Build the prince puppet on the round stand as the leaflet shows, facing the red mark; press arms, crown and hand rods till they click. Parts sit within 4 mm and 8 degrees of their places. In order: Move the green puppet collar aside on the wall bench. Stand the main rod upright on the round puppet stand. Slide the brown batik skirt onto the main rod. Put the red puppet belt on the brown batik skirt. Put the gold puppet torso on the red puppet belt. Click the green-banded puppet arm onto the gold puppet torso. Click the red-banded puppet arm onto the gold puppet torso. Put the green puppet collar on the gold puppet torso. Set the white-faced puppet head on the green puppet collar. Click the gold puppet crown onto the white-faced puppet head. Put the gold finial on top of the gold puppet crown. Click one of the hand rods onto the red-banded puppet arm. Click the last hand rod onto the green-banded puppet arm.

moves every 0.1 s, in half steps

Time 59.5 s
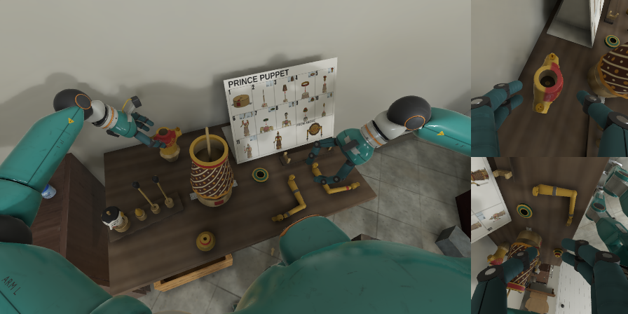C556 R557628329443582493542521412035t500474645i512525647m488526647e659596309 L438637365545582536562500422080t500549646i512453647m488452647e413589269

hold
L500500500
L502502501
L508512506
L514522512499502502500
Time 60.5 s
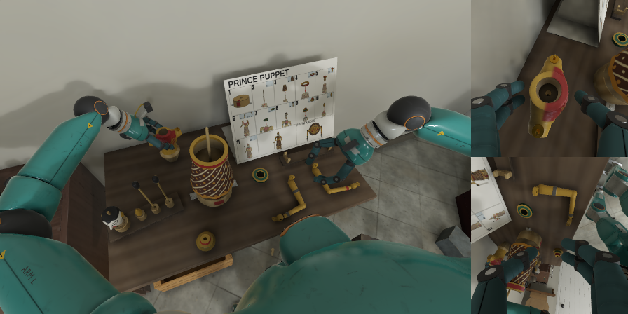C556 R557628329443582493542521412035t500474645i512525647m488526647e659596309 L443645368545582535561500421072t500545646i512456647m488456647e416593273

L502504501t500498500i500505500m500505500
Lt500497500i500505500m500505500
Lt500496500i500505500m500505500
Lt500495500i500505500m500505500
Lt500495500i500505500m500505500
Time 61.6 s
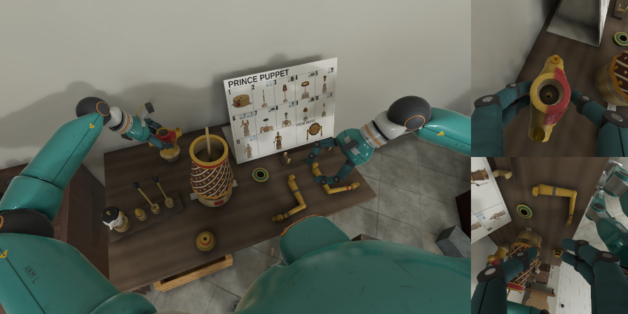C556 R557628329443582493542521412035t500474645i512525647m488526647e659596309 L443646369545582535562501421053t500538645i512469647m488466647e416593273

Lt500477494i500514496m500517496
L500498500t500470491i500521494m500522494
L500486500t500472491
L500472500t500472491i500521494m500523494
L500466500
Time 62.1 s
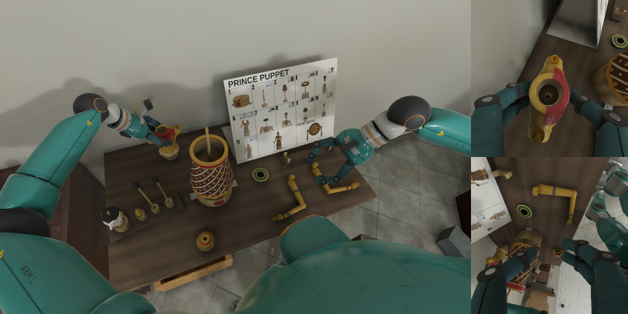C556 R557628329443582493542521412035t500474645i512525647m488526647e659596309 L443642368545582535562500421049t500534645i512470646m488467646e416592273

L500470500
L500480500
hold
hold
E501498
E501481
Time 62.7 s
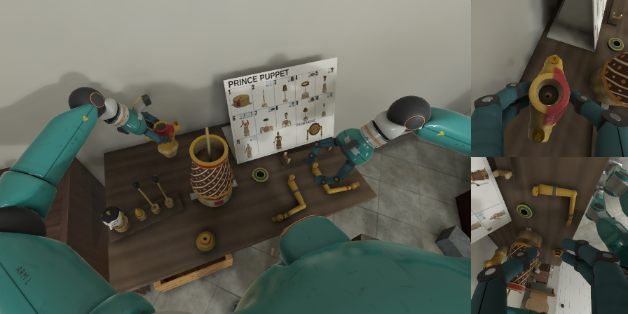C556 R557628329443582493542521412035t500474645i512525647m488526647e659596309 L443639369545582536562501421049t500534645i512470646m488467646e415590273

E500454
E500428
E500419
E500432
hold
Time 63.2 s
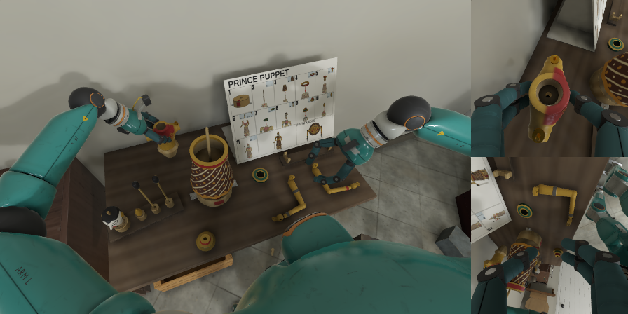C556 R557628329443582493542521412035t500474645i512525647m488526647e659596309 L443639369545582536562501421049t500534645i512470646m488467646e415590273

hold
hold
hold
hold
hold
hold
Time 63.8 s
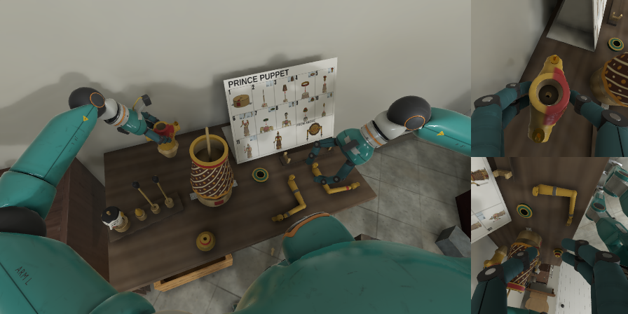C556 R557628329443582493542521412035t500474645i512525647m488526647e659596309 L443639368545582536562500421049t500534645i512470646m488467646e415590273

L502476501500502500500
L503452499
L505426496500502500500
L508410493
L514400490500502500500
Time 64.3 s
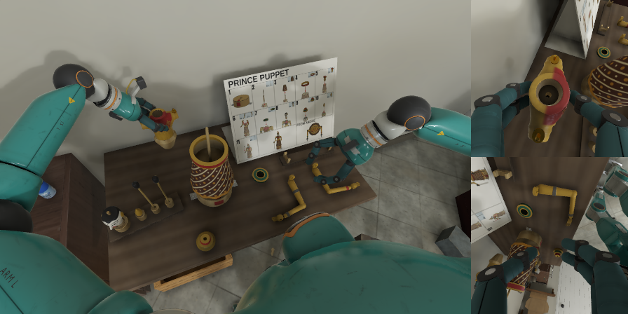C556 R557628329443582493542521412035t500474645i512525647m488526647e659596309 L445621368545582535560500420049t500534645i512470646m488467646e414584273

L519398485500504500500
L526400480e495450497
L531400475498504499500
L534406473
L540410471500504500500
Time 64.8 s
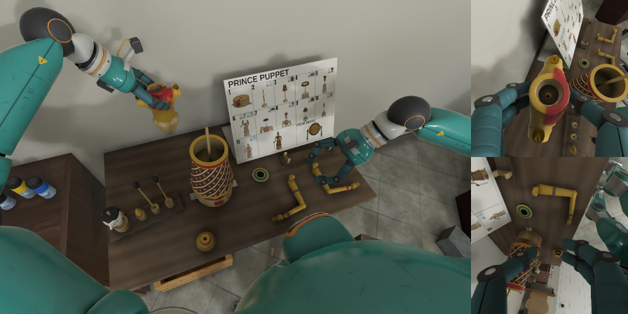C556 R557628329443582493542521412035t500474645i512525647m488526647e659596309 L452597362547582533558500419049t500534645i512470646m488467646e413571272

L544412467500504500500
L547414461
L551420459500504500500
L556424457
L561428453498504499500
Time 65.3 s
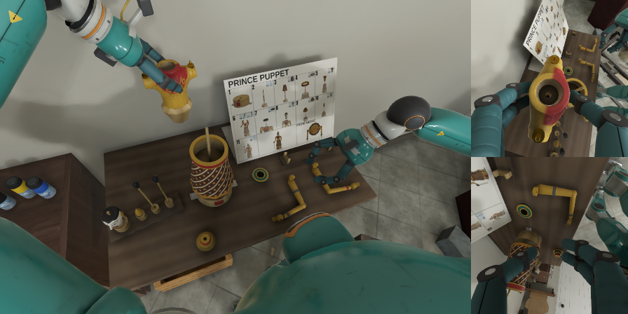C556 R557628329443582493542521412035t500474645i512525647m488526647e659596310 L468572350548582532555500417049t500534645i512470646m488467646e413562272

L564434450498506499500
L566446451499506497500
L563462452499506497500e506476501
L549488462498506499500
L531506475500506500500
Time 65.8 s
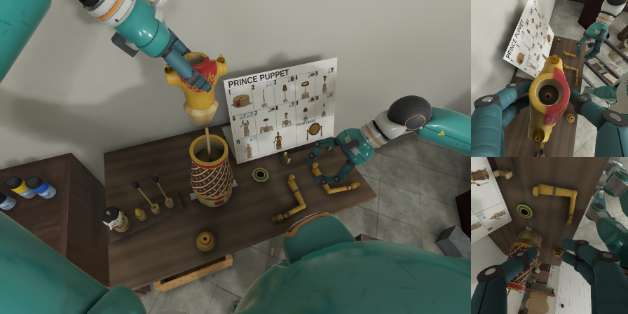C556 R557628329443582493542521412035t500474645i512525647m488526647e659596309 L483562338550582528551499414049t500534645i512470646m488467646e415555272

L514512490
L504504497499502497500
L500500500
hold
hold
L499502497502500501500
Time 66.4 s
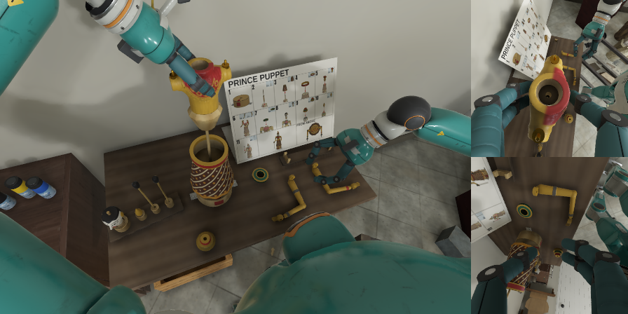C556 R557628329443582493542521412035t500474645i512525647m488526647e659596309 L485563337551582527549498413049t500534645i512470646m488467646e415556272

L499508497
L499512497
L498514499
L499518502
L500524500
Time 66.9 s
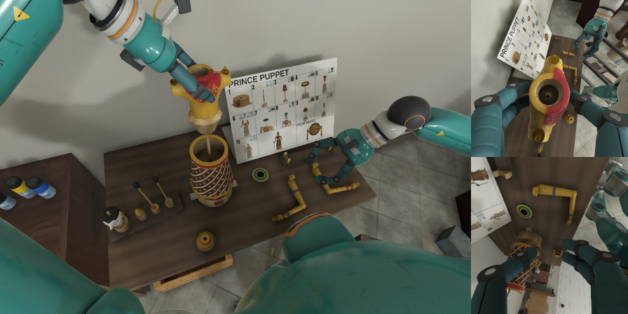C556 R557628329443582493542521412035t500474645i512525647m488526647e659596309 L484567337551582528550499413049t500534645i512470646m488467646e414558271

L501536498
L498548499
L500554500
L500554500
L500554500
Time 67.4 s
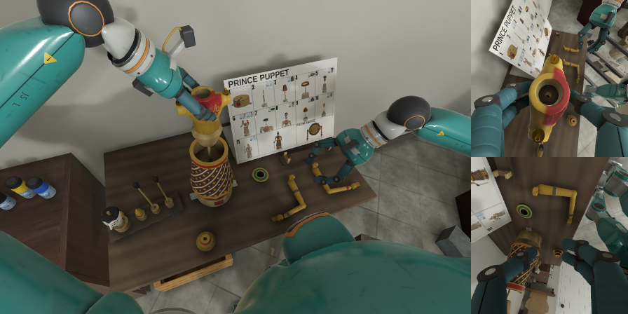C556 R557628329443582493542521412035t500474645i512525647m488526647e659596309 L484580337551582528550499413049t500534645i512470646m488467646e411563268

L500556500
L500554500
L500554500e493512487
L500552500
L501546498
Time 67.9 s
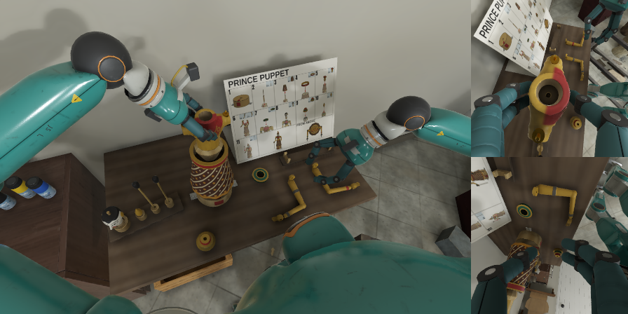C556 R557628329443582492542521411035t500474645i512525647m488526647e659596310 L484595337551582528550499413049t500534645i512470646m488467646e409568264

L500532500
L498522499
L500510500
hold
L500500500499500502500
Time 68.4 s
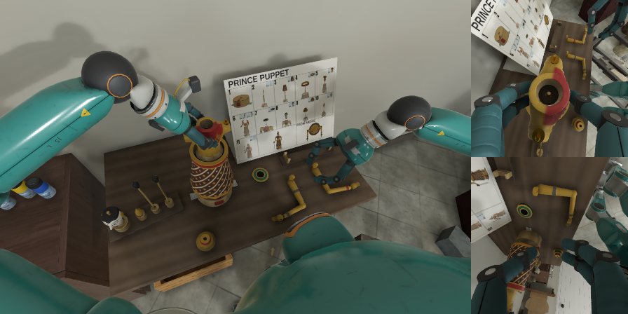C556 R557628329443582493542521412035t500474645i512525647m488526647e659596309 L484600337551582528550499413049t500534645i512470646m488467646e409570264

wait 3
Lt500484497i500512497m500513498
Lt500499500i500501500m500501500
Lt500501500i500499500m500499500
Lt500502500i500497500m500497500
L500502500t500503500i500496500m500496500
Lt500506500i500492500m500494500
hold
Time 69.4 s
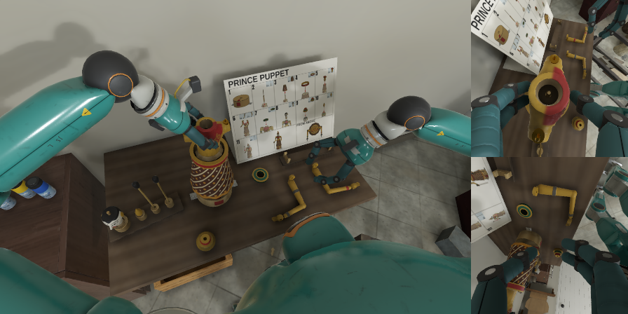C556 R557628329443582493542521412035t500474645i512525647m488526647e659596309 L484601337550582528550499413058t500539645i512465646m488463646e409570264

Lt500503500
hold
hold
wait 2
R497510494499500493500 L490480493
R493522487501500485500 L478462486t500496500i500504500m500504500
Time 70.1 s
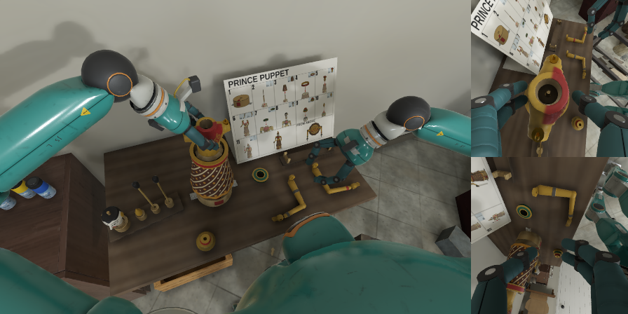C556 R557629328445583492542520411035t500474645i512525647m488526647e658596310 L484599336550582528550499413065t500542645i512460646m488460646e409569263

R490534481503500477500 L468450483504494497500t500488500i500512500m500512500
R487548477503500472500 L469446482507486495500t500488500m500512500
R484558474504500471500 L480446487509478491500t500495500i500503500m500503500
R483566471503500468500 L488446496511472488500t500493499i500506499m500506499
R485570472504500466500 L495444504514468487500t500497500i500503500m500503500
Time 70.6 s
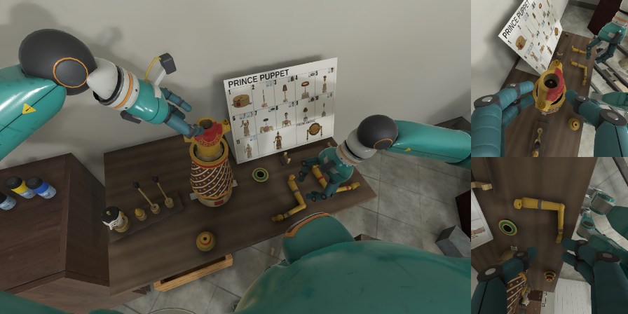C556 R553643322467594495546511412035t500474645i512525647m488526647e646601319 L477584333550576541563501422046t500531645i512469646m488469646e406561251

R488568476504500466500 L500440509515468488500t500493499i500506499m500506499
R490562481505500469500 L503438511515468488500t500484496i500512498m500512498
R491552486503500472500 L505438512514468487500t500497500i500502500m500502500
R493538492502500479500 L505444512513470489500t500503501i500499501m500499501
R495526497501500485500 L504450509513472489500
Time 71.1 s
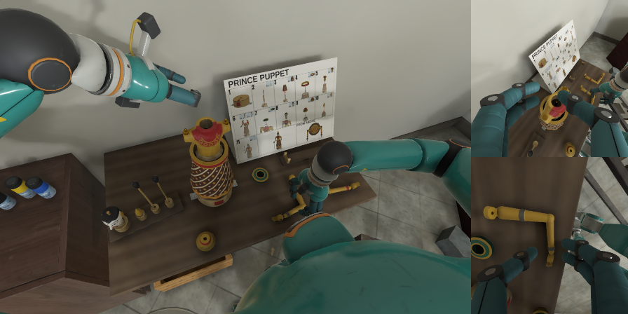C556 R551659317494600498548501412035t500474645i512525647m488526647e629608325 L478567336542564564583502444029t500522644i512477646m488476646e407554245

R498512499502500492500 L503464506510476489500i500497501
L501476503508482493500
L501488503
R500500500
hold
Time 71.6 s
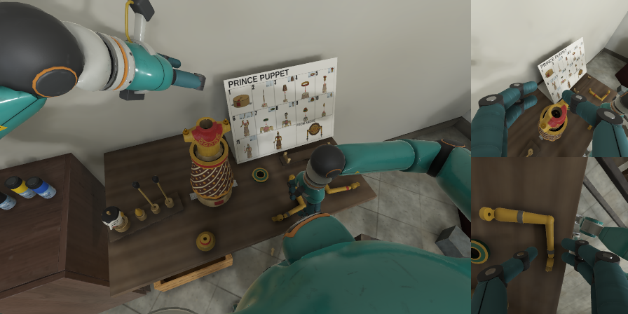C556 R551661317497600499548500412035t500474645i512525647m488526647e627609325 L478561338536558573589500455036t500527645i512474647m488474647e407553245

hold
R498516499
R499532497499500502500
R499538497
R500538500t500504500i500496500m500495500
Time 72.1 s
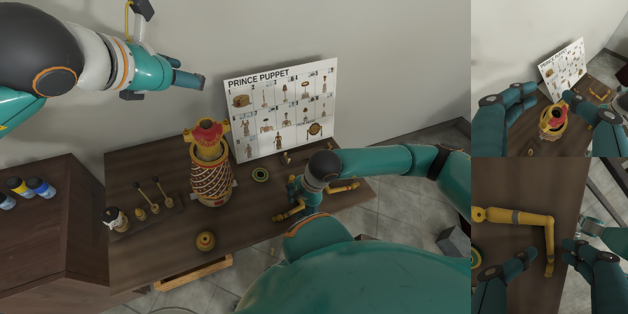C556 R551665317497600498548500412035t500474645i512525647m488526647e627611324 L478561338537558573589500455036t500527645i512474647m488474647e407553245

R498534499t500505500i500495500m500494500
R498526499
R500514500t500505500i500495500m500494500
R500506500t500505500i500495500m500494500
Rt500505500i500495500m500494500
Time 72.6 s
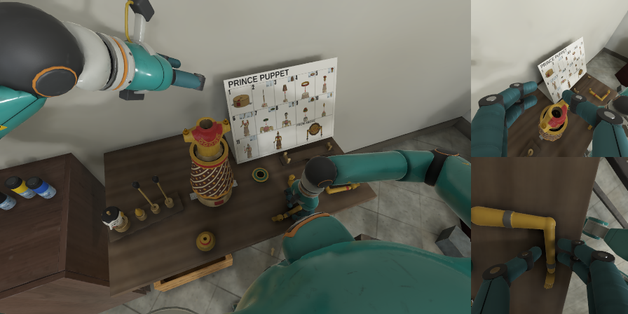C556 R551672317496600498548500412021t500480645i512519647m488518647e627614322 L478561338537558573589500455036t500527645i512474647m488474647e407553245

Rt500505500i500495500m500494500
Rt500505500i500495500m500494500
Rt500505500i500495500m500494500
Rt500505500i500495500m500494500
Rt500501500i500499500m500498499
Rt500508496i500494497m500493496
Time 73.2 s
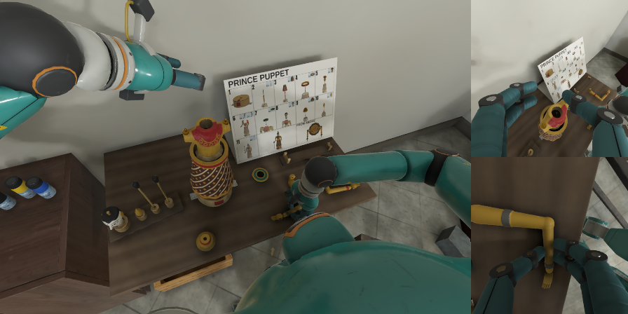C556 R551672317496600498548500412010t500486646i512513647m488512647e627614322 L478561338537558573589500455036t500527645i512474647m488474647e407553245

Rt500515493i500489495m500488494
Rt500520490i500486493m500484492
R500498500t500518491m500485493
R500486500t500518491i500486494
R500472500
R500468500m500485494
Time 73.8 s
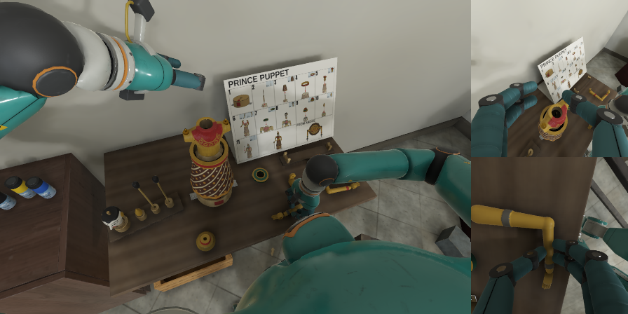C556 R551669317496600498548500412007t500487645i512512646m488511646e627613323 L478561338537558573589500455036t500527645i512474647m488474647e407553245

R500470500
R500482500
R500494500
hold
hold
hold
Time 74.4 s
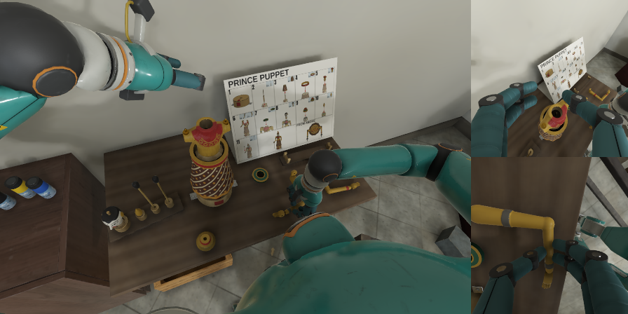C556 R551665317496600498548500412007t500487645i512512646m488511647e627611324 L478561338537558573589500455036t500527645i512474647m488474647e407553245

Le496510507
Re500502500 Le497526519
Le496536525
Le499538529
Le499546533
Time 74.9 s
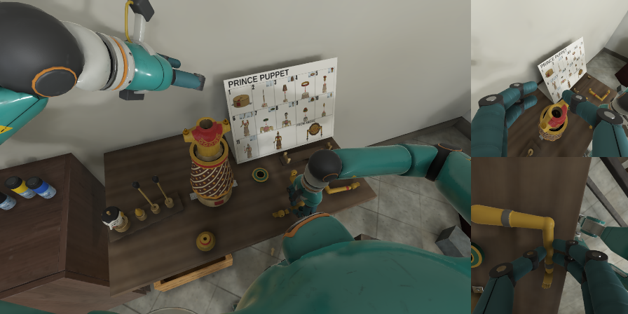C556 R551665317496600498548500412007t500487645i512512646m488511647e627611324 L478561338537558573589500455036t500527645i512474647m488474647e406560250

R500498500499500502500 L498500499e501544532
R501490498499496506500 L492514503496506498500e499538515
R500474500502490513500 L485524503491512495500
R498462499503486520500 L478538500487520491500
R496456498501482523500 L470552493486526488500
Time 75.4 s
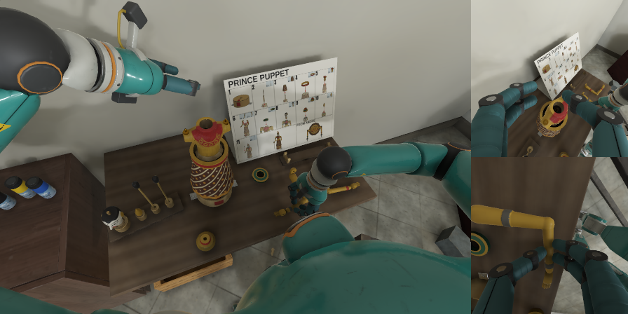C556 R551660316488599499553505416007t500487645i512512646m488511647e632609323 L475567338545560566585494448036t500527645i512474647m488474647e405570251

R492454498502478526500 L464566486486528484500
R488456496501478528500 L462572478485526481500
R487458495501480528500 L461578466487524477500
R485460494501480528500 L464582456491522475500
R481464493502478526500 L466584448492520471500
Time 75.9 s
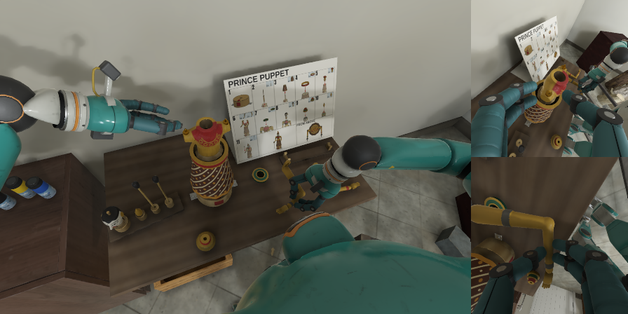C556 R547648315463593496565522428007t500487645i512512646m488511647e642605320 L465587330570555545567472431036t500527645i512474647m488474647e405590240

R479466493504478527500 L468586445493516469500
R475468492503478529500 L472586441497510467500
R473470491501478528500 L479584437499504468500
R472472490501478528500e512502490 L484584435501498467500
R470474489501480528500e509504491 L489580435502494465500
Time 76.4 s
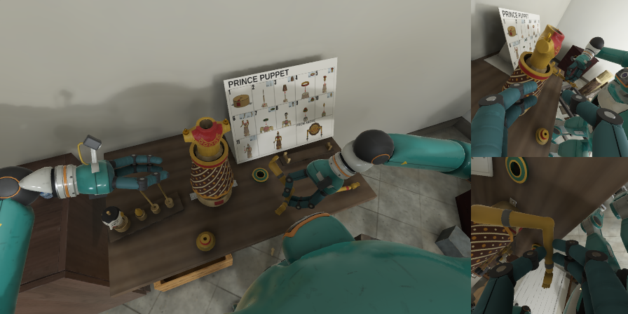C556 R539638313442581488571542443007t500487645i512512646m488511647e646605317 L458610313586531539550453428036t500527645i512474647m488474647e415616220

R470478489501480528500 L500572439503488468500
R467480490501478528500 L510564446504484471500
R465482489504478527500 L520554456505478473500
R464484488504478527500 L529544466504474475500
R464486486501478528500 L536532478503472481500
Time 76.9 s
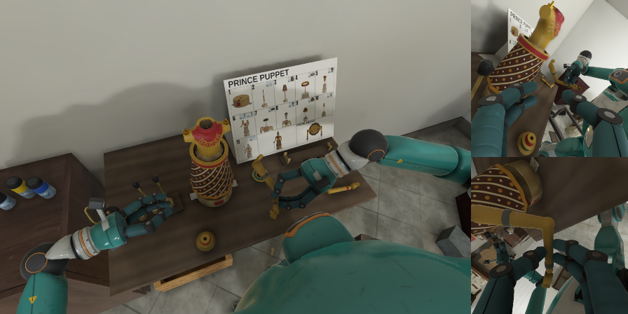C556 R530632309427564477567561458007t500487645i512512646m488511647e645610315 L462626300583505555548442434036t500527645i512474647m488474647e437633197

R463488485501478528500 L541522490503472486500
R462490487503480529500 L536510496503478490500
R460492486503478529500 L527504500501484494500
R460494486501478528500 L514500503499490497500
R460496486501478528500 L504500500
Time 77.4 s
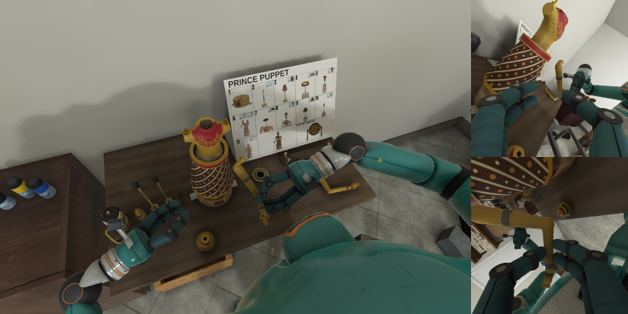C556 R519629305419544462556578472007t500487645i512512646m488511647e638619313 L469629299571498570554439443036t500527645i512474647m488474647e452637187

R462496487504478527500
R460498486504480527500
R450502483503482524500
R440506478501484521500
R428512474501490512500
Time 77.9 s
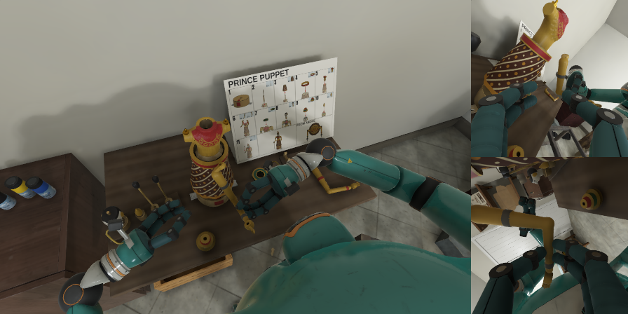C556 R506629301419526448540590483007t500487645i512512646m488511647e623630311 L470629299571498570555439443036t500527645i512474647m488474647e452637187

R424520472
R438524477
R458522485
R480514492
hold
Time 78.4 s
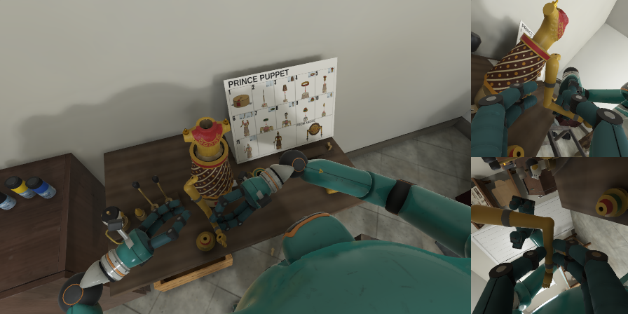C556 R492634295419525447539591484007t500487645i512512646m488511647e611633311 L469629299571498570554439443036t500527645i512474647m488474647e452637187

hold
hold
L510500512500502500500
L520498522
L526498527500502500500
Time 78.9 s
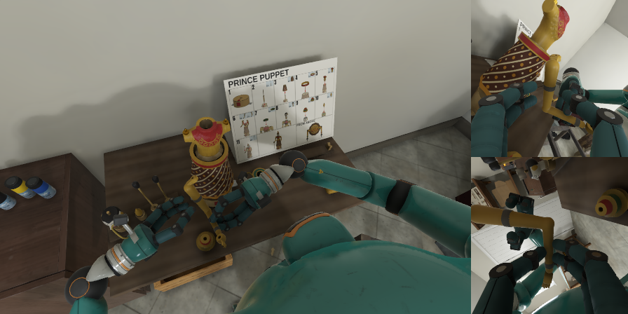C556 R492634295419525447539591484007t500487645i512512646m488511647e611633311 L472629302572498569554439442036t500527645i512474647m488474647e451638189

L526498527500502500500t500497500i500505500m500504500
L523498521t500496500m500505500
L519500516i500505500m500505500
L511500510t500496500i500505500m500505500
Lt500496500i500505500m500505500
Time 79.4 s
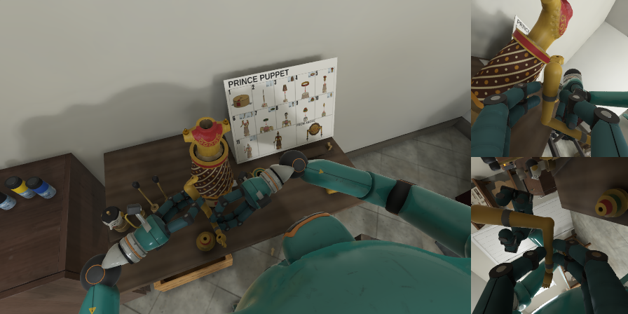C556 R492634295419525447539591484007t500487645i512512646m488511647e611633311 L477629306573498569553439442026t500523645i512480647m488480647e450640194

Lt500496500i500505500m500505500
Lt500496500i500505500m500505500
Lt500496500i500505500m500505500
Lt500501501i500505500m500501500
Lt500497499i500503499m500503499
Lt500490496i500508497m500508497
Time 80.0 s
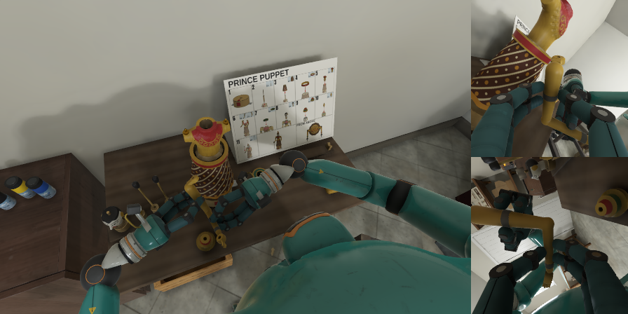C556 R492634295419525447539591484007t500487645i512512646m488511647e611633311 L477629306573498569553439442019t500520646i512485647m488483647e450640194

Ri500487495 Lt500482492i500512494m500513494
Lt500481492i500514494m500515494
Li500514494
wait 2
Rt500510496i500494498m500492497
Rt500499500i500499500m500499500
Rt500498500i500501500m500501500
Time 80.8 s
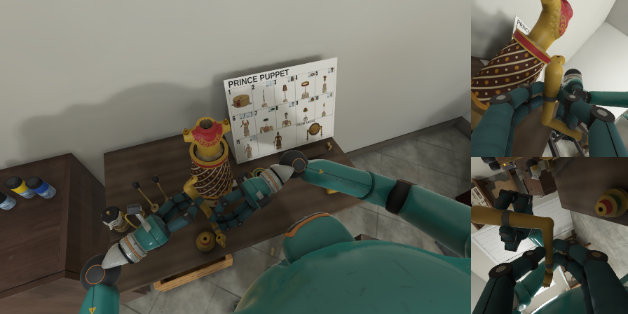C556 R492634295419525447539591484008t500486645i512512646m488511647e611633311 L477629306573498569553439442015t500518645i512486646m488485646e450640194

Rt500497500i500503500m500503500
Rt500497500i500504500m500504500
Rt500493500i500509500m500510500
R500502500t500492500m500510500
Ri500507500
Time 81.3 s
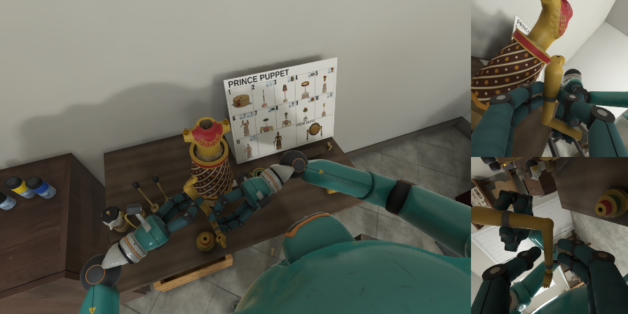C556 R492634296419525447539591484023t500479646i512520646m488519647e611633311 L477629306573498569553439442015t500518645i512486646m488485646e450640194

R500500500
hold
R510496507
R528492519
R541488526
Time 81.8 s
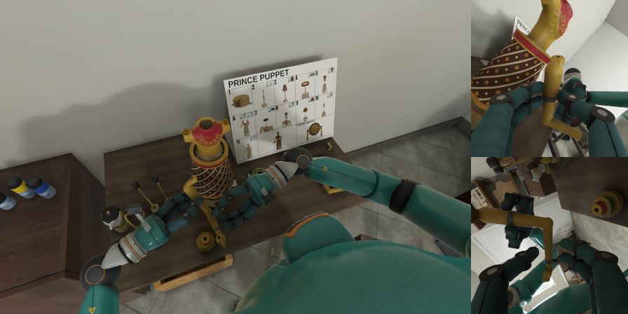C556 R495633298419525447539591484030t500476645i512523646m488523647e613633311 L477629306573498569553439442015t500518645i512486646m488485646e450640194

R543486527
R530490520
hold
R502500501 L500500500
R500500500
hold
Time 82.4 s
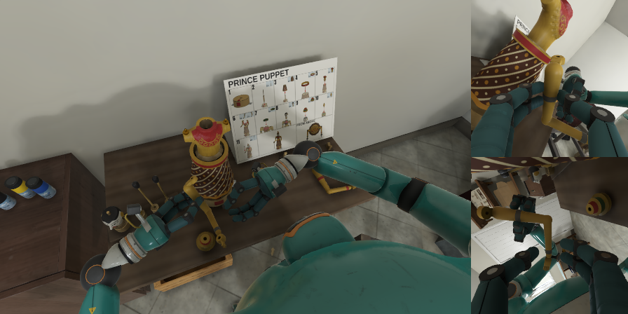C556 R501631301419525447539591484030t500476645i512523646m488523647e618631312 L477629306573498569553439442015t500518645i512486646m488485646e450640194

R500490496502500496500t500505500i500495500m500494500 L500488500504502502500
R496472487507500490500 L499470502505502507500
R490448484514502482500t500505500m500494500 L494446508507504513500
R483426485517502475500t500505500i500495500m500495499 L487426516510506519500
R477410492521502473500t500502499i500498499m500497499 L479420527515508523500
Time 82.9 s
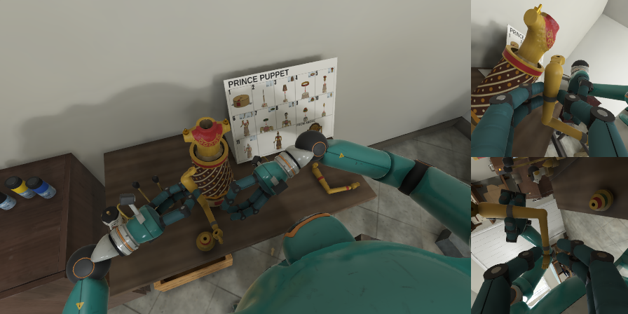C556 R499621298423539450550586491019t500481645i512518646m488517647e616620322 L476617308575501566557447437015t500518645i512486646m488485646e442638198

R469400504522502471500t500508497i500494498m500493497 L470424541516508526500
R462400516520502470500t500502500i500499500m500498500 L463436549517508529500
R458402528520502470500t500507498i500495499m500495499 L461448554517508529500
R457406539522500471500t500509497i500492498m500493498 L464462556517508529500
R454408546523500469500t500500501i500500501m500500501 L469476556518508530500
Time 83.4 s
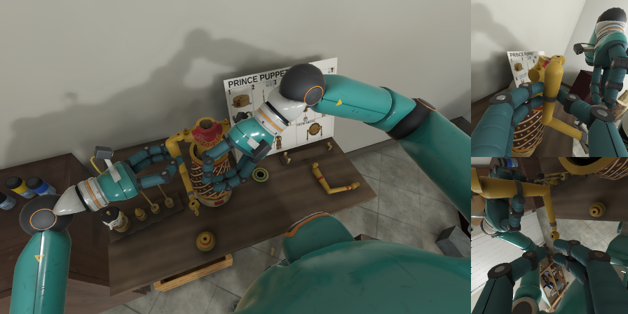C556 R490595304437568462572569507005t500489643i512512645m488511645e594584337 L467601321578512561562474426015t500518645i512486646m488485646e424629219

R453418552523502469500t500495502m500504501 L477492549517508527500
R453428556522502471500m500506502 L489504539516508526500
R452440561522502471500 L499510529513506523500
R454454562522502471500 L505510516510504516500
R460470560522502471500 L505508507506502510500
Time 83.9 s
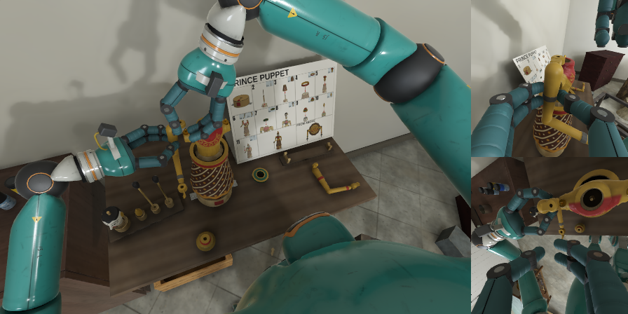C556 R477578320460589479588543518013t500485645i512514647m488514646e569554330 L464602331579521558559498420015t500518645i512486646m488485646e420626232

R463486558522502471500 L504504502
R472500549519502476500
R482510535515502483500
R491510522510502489500
R497506510
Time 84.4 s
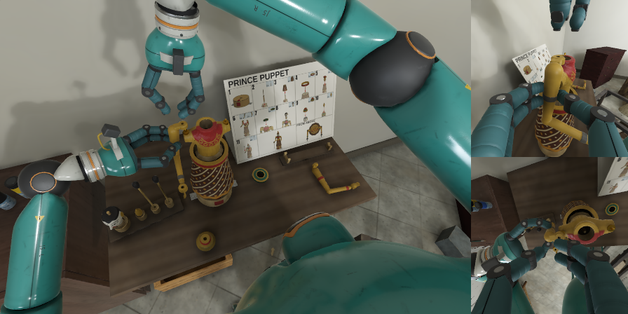C556 R471577332479598493595522521013t500484645i512514647m488515646e551544316 L465602331579522558559500419015t500518645i512486646m488485646e420626232

R500502504
hold
hold
L503504499499500502500
L504508500498500504500
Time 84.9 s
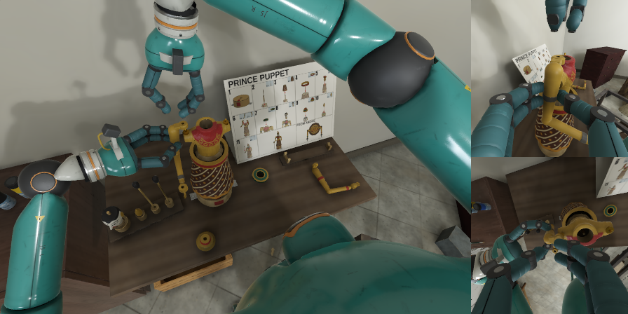C556 R471578332479598494595522521013t500484645i512514647m488515646e551545316 L465602331579522558559500419015t500518645i512486646m488485646e420626232

hold
L502502501
hold
hold
R500508500 L500502500498498499500
R500514500 L501504498
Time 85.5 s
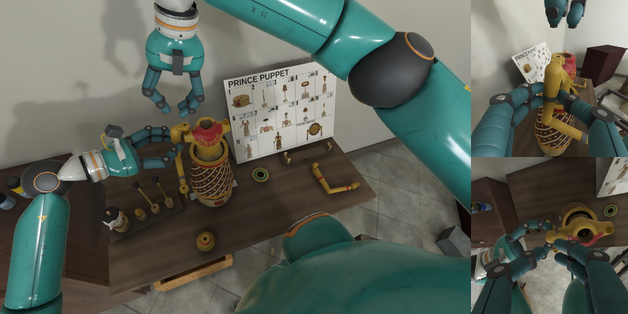C556 R471578332479598494595522521013t500484645i512514647m488515646e551545316 L465604331578524558560500420015t500518645i512486646m488485646e420625232

R499518502502500501500 L501508498500498500500
R499518502 L500510500
R499518502 L500510500
R499516502 L500510500
R501516503
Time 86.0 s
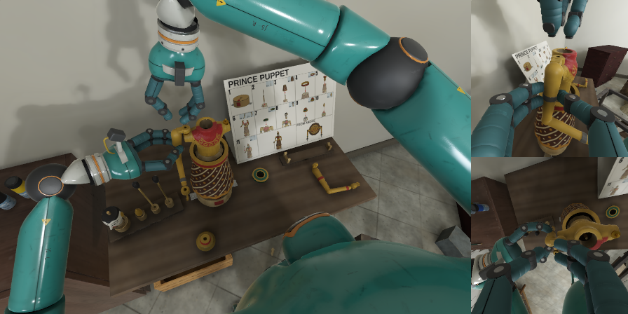C556 R471583332479598495595522521013t500484645i512514647m488515646e552548318 L465606331577524559560500420015t500518645i512486646m488485646e421627230

R502516501502502501500
R500510500
hold
L498500499
hold
